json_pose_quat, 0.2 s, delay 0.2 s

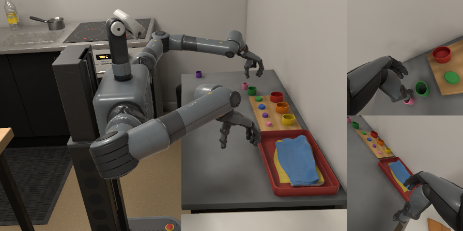R 425 -190 179, -1 0 -100, 95 32 -1, 79, tips 16 -1 124, 28 95 125, 6 95 124, -17 95 121. L 613 492 99, -1 0 -100, -95 -32 1, 43, tips 17 -18 123, 26 -77 125, 6 -77 125, -13 -40 66. Base. Camera 268 -1098 829, -4 86 -51, 100 1 -7
{"right": {"position": [0.425, -0.190, 0.179], "rotation": [0.006, -0.581, -0.814, 0.002], "gripper": 0.079, "thumb": [0.016, -0.001, 0.124], "index": [0.028, 0.095, 0.125], "middle": [0.006, 0.095, 0.124], "ring": [-0.017, 0.095, 0.121]}, "left": {"position": [0.613, 0.492, 0.099], "rotation": [0.004, 0.812, -0.584, -0.003], "gripper": 0.043, "thumb": [0.017, -0.018, 0.123], "index": [0.026, -0.077, 0.125], "middle": [0.006, -0.077, 0.125], "ring": [-0.013, -0.040, 0.066]}, "base": [0.000, 0.000, 0.000]}

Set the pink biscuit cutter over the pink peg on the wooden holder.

{"right": {"position": [0.426, -0.190, 0.179], "thumb": [0.016, 0.000, 0.124]}, "left": {"position": [0.592, 0.520, 0.080], "rotation": [0.004, 0.814, -0.580, -0.003], "thumb": [0.017, -0.017, 0.123], "middle": [0.006, -0.078, 0.125], "ring": [-0.013, -0.040, 0.067]}}
